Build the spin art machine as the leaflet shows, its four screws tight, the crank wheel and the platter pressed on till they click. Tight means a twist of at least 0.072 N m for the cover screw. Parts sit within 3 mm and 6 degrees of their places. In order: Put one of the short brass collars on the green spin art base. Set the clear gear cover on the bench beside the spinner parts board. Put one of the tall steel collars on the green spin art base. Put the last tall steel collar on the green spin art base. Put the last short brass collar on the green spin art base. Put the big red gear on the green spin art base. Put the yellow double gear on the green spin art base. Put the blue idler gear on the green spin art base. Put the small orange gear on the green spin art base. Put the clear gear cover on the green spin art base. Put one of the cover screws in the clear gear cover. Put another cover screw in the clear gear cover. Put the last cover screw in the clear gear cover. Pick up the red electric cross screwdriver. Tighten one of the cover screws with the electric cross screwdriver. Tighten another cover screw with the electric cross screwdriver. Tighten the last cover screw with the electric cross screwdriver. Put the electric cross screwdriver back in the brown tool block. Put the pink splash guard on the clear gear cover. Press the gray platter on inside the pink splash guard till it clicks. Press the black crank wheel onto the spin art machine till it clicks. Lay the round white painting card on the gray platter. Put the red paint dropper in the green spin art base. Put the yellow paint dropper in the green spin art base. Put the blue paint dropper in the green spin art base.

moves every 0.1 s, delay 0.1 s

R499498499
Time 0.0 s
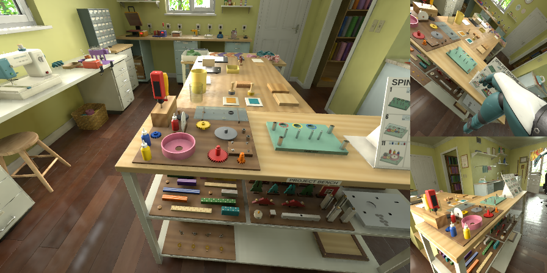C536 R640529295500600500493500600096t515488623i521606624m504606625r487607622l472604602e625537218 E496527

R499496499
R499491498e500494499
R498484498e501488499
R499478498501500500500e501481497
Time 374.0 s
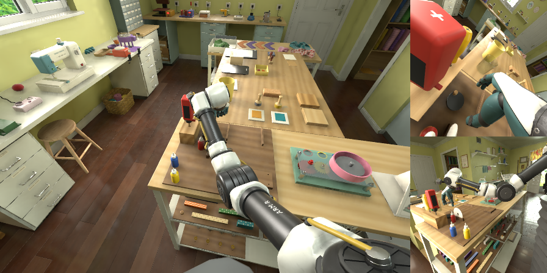C543 R512628411500600500518500598076t515501625i524592626m507592626r490540566l478539559e521605311 E477542

R491523499
R497518499
R499509499
hold
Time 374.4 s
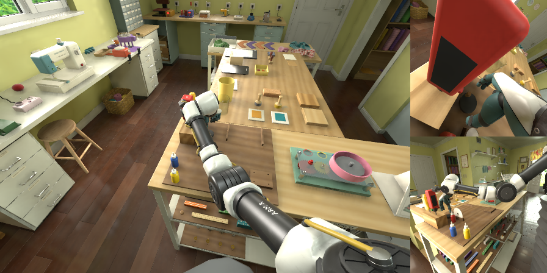C543 R506637411500600500520500598076t515501625i524592626m507592626r490540566l478539559e518605310 E477542

hold
R500498498500500500500
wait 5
R500498499
R500498500
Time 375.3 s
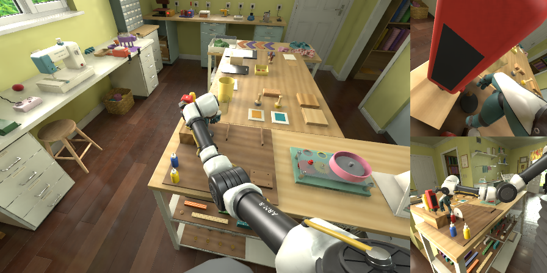C543 R506638411500600500520500598076t515501625i524592626m507592626r490540566l478539559e518605310 E477542

hold
hold
hold
R500506498
R500514498
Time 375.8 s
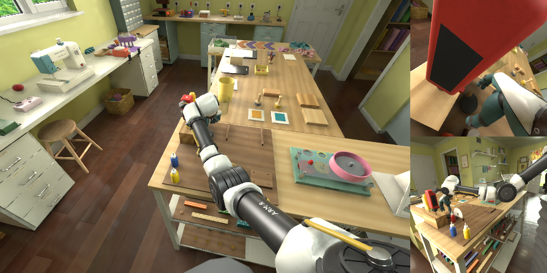C543 R506638411500600500520500598076t515501625i524592626m507592626r490540566l478539559e518605310 E477542

R500519499
R499516499
R499512498
R499508498
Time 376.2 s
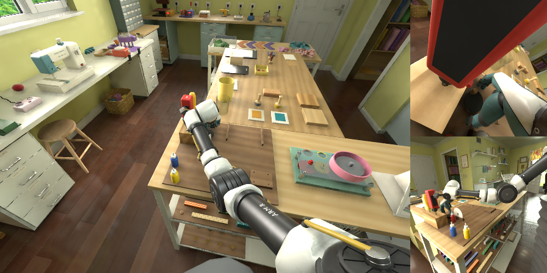C543 R507646411500600500520500598076t515501625i524592626m507592626r490540566l478539559e518606309 E477542

R499504499
hold
hold
R500498498
hold
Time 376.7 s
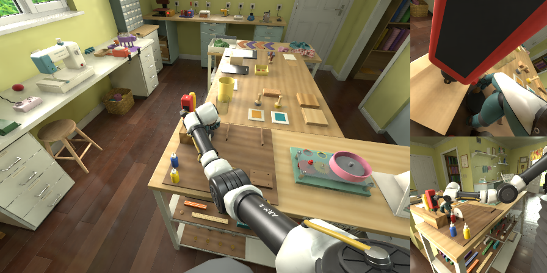C543 R506648412500600500520500598076t515501625i524592626m507592626r490540566l478539559e518606309 E477542

hold
hold
Rt500504500i500496500m500495500
hold
Rt500504500i500496500m500495500
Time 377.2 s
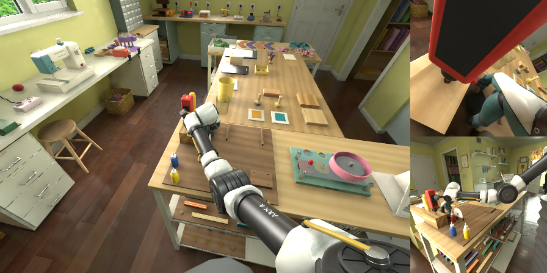C543 R507648411500600500520500598072t515503625i524590626m507589626r490540566l478539559e518606309 E477542

Rt500504500i500496500m500495500
Rt500504500i500496500m500495500
Rt500504500i500496500m500495500
Rt500504500i500495500m500495500
